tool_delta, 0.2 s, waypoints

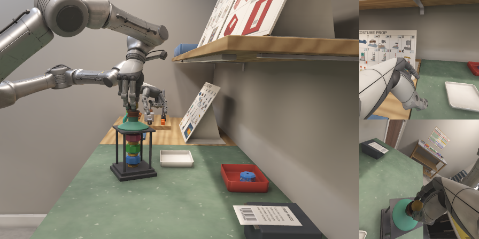R -145 130 959, 0 100 0, -22 0 -98, 26, tips 15 28 134, 26 71 136, 7 70 136, -12 47 60. L -92 198 1289, 26 84 -47, -87 0 -48, 40, tips 12 -12 134, 16 -89 135, 7 -47 80, -11 -43 71. Base. Camera 360, 1 18 98, 100 -3 0

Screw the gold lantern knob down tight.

R500500501500500497501t500500500i500500499m500500499r500499500 L500500500500500500499t501500500i500500500m500500500r500500500 B500500500
